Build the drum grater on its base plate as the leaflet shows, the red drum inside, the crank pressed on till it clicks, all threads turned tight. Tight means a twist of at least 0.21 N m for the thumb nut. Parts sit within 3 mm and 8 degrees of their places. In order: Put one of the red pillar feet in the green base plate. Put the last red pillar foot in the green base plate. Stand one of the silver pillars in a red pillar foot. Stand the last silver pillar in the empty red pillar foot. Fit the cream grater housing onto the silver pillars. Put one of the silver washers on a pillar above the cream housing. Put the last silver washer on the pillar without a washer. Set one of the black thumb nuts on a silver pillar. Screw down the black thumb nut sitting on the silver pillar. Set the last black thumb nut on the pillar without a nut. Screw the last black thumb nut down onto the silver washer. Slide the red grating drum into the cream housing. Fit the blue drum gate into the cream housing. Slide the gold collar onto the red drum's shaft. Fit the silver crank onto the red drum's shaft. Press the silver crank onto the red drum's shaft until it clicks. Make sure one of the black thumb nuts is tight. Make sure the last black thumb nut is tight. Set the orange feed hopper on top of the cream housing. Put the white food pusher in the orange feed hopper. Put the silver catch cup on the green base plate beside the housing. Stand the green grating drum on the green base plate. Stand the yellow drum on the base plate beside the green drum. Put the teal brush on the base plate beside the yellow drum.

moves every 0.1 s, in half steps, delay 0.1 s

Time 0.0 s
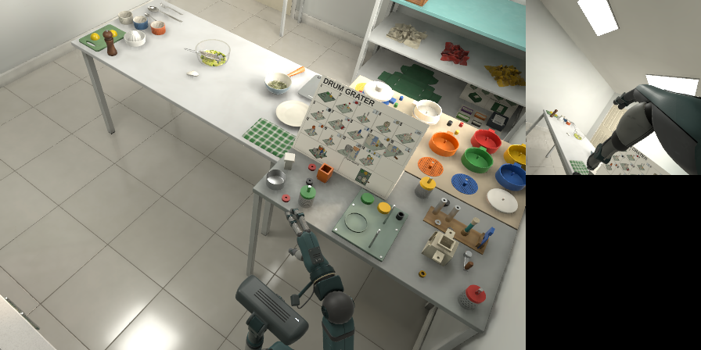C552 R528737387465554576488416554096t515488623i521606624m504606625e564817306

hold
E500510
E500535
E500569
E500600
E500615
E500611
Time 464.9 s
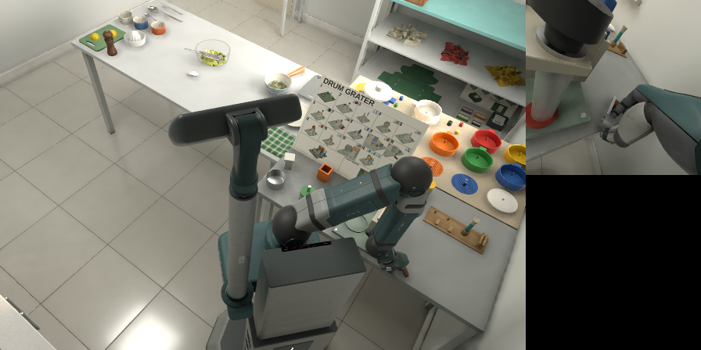C552 R630823404500600502600500505010t515529624i515564625m507544568e595682397

R506482500m500500497
R511466500
R513462500499498504500
R515466505495492507500m500501499
R521472518490482516500
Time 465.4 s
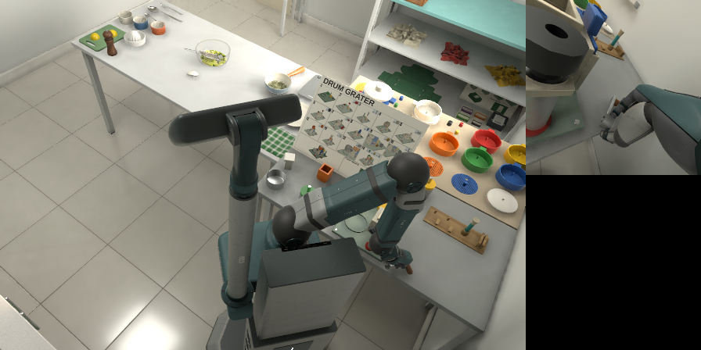C552 R632817404499600502600501505009t515529624i516564625m507544564e591677397

R527476531483470524500
R531480539481462529500
R533480544481458529500
R532478546483456530500
R530478547482456532500
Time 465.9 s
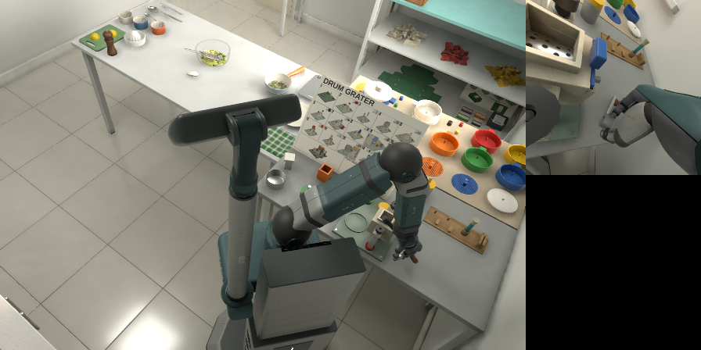C552 R638811411481597485593523530010t515529624i516564625m507545563e586673401

R527480548484456532500
R525480548485456531500
R521482542488462527500
R517486536492468523500
R510490525495478515500
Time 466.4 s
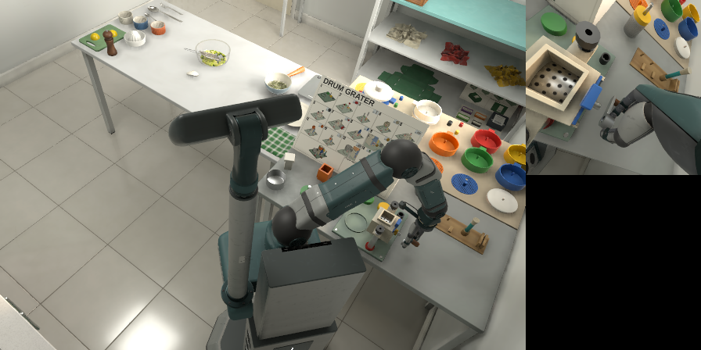C552 R645806422466586462565551556010t515529624i516564625m507545563e590679408

R507494515497486509500
hold
R501500503499498502500
hold
hold
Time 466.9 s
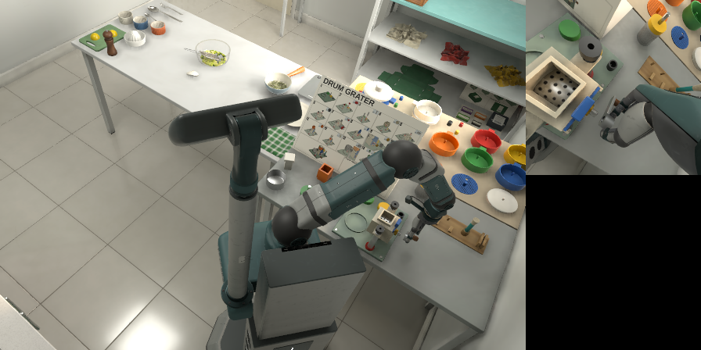C552 R647804425464582455554558562010t515529624i516564625m507545563e593682411

R500500500500500500500
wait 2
R495498502499498504500
R492498505498498506500
R490500509497498508500
R491502507497498508500
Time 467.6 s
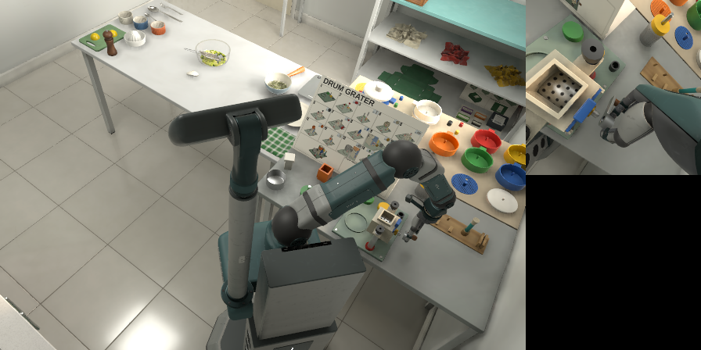C552 R646804426462580454551560562010t515529624i516564625m507545563e593683411

R492500505
R494500504t502518494
R492500504
R494500504
R495500502
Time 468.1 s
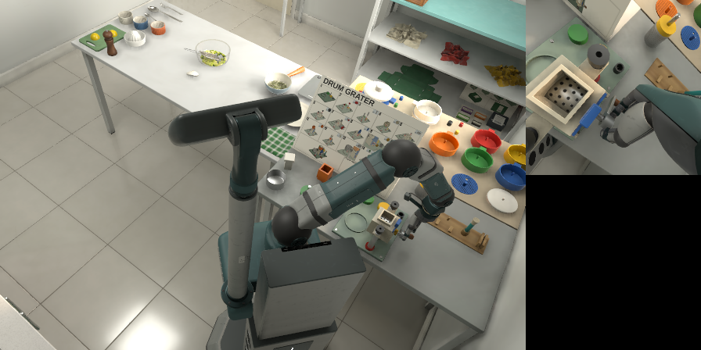C552 R644804427460579453549562562009t515530624i516564625m507545563e593683413

R495500502
hold
hold
hold
R496498505t503523492i504477491
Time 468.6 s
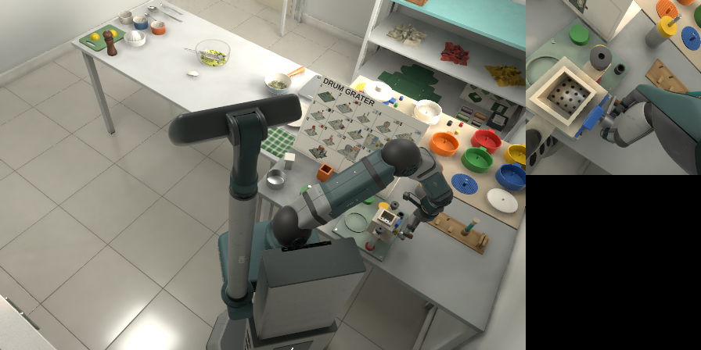C552 R643804428460579453549562562009t515530624i516564625m507545563e593683413

R491498507t503524491i504475490
R488498509
R489500507t502518494i502481493
R494500504t501506499i502493499
Rt500499500i501501500
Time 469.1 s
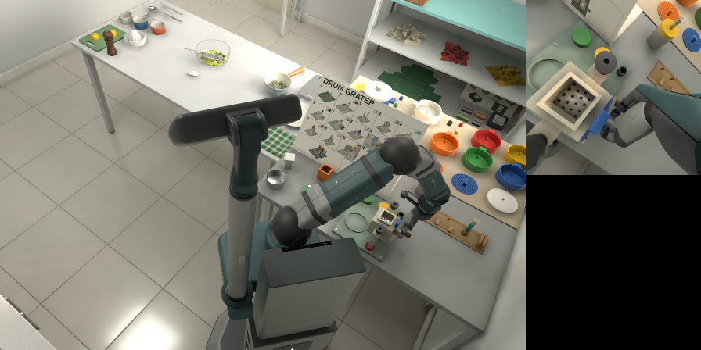C552 R641804429461579453549562562009t515530624i516564625m507545563e592682414

Rt501497500i501503500
Rt501496500i501503500
hold
Rt500498500
hold
R500500500i500501500
